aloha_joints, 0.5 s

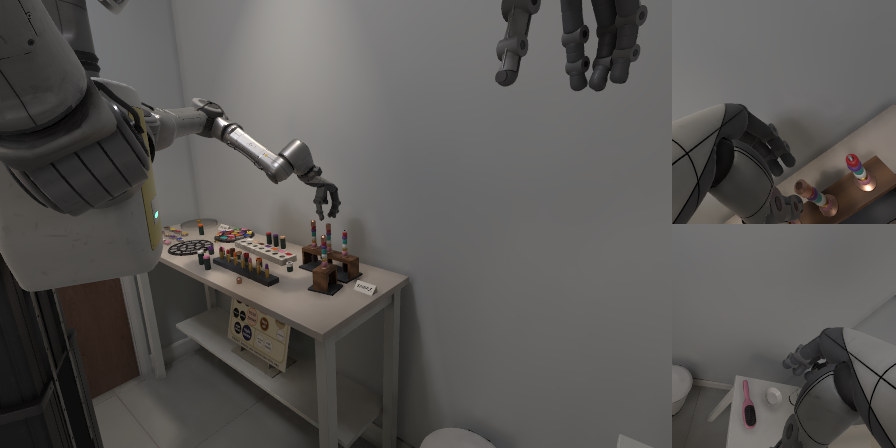R joints 26 125 -5 120 111 -59 34, 499 -454 1338, 0 0 -100, 100 0 0, 104, tips 9 -10 133, 25 112 135, 7 113 135, -11 113 131. L joints 72 81 -94 125 39 -65 102, 614 363 1005, 0 -1 -100, -92 -40 0, 30, tips 15 -28 134, 26 -74 135, 7 -73 135, -11 -43 71. Torso joints 783. Base. Camera 169 -697 1298, 39 88 -27, 91 -42 -2
[1.263, 1.410, -1.636, 2.173, 0.688, -1.133, 1.787, 0.29, 0.015, -0.028, 0.134, 0.026, -0.074, 0.135, 0.007, -0.073, 0.135, -0.011, -0.043, 0.071, 0.448, 2.187, -0.096, 2.095, 1.933, -1.033, 0.589, 1.00, 0.009, -0.010, 0.133, 0.025, 0.112, 0.135, 0.007, 0.113, 0.135, -0.011, 0.113, 0.131, 0.783, 0.000, 0.000, 0.000]

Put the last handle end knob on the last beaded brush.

[1.278, 1.417, -1.627, 2.182, 0.713, -1.143, 1.773, 0.28, 0.015, -0.028, 0.134, 0.026, -0.074, 0.136, 0.007, -0.073, 0.135, -0.011, -0.043, 0.071, 0.448, 2.187, -0.096, 2.095, 1.933, -1.033, 0.589, 1.00, 0.009, -0.010, 0.133, 0.025, 0.112, 0.135, 0.007, 0.113, 0.135, -0.011, 0.113, 0.131, 0.783, 0.000, 0.000, 0.000]
